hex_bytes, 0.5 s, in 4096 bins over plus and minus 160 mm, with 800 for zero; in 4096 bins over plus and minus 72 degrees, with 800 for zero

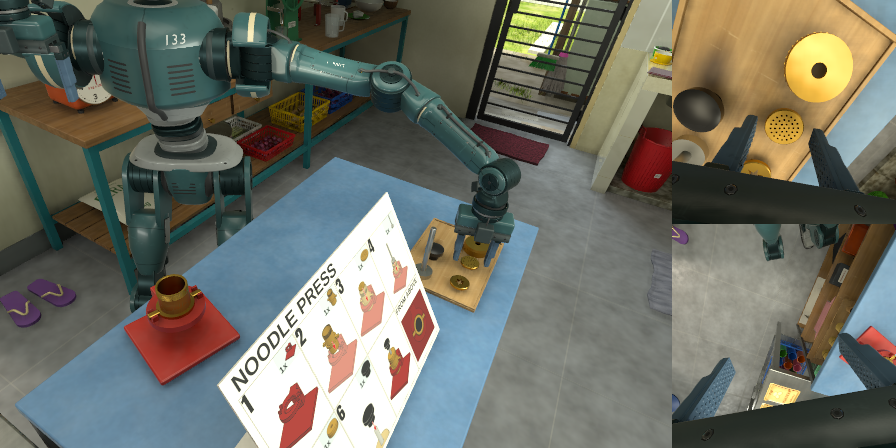R -498 313 733, 0 100 0, 100 0 5, 110. L 345 626 719, 0 100 0, 97 0 -25, 56. Base. Camera 662, 4 61 79, 100 -7 0

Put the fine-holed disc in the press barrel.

8008008008008008000007FC8038297F87F6800DB0800800800
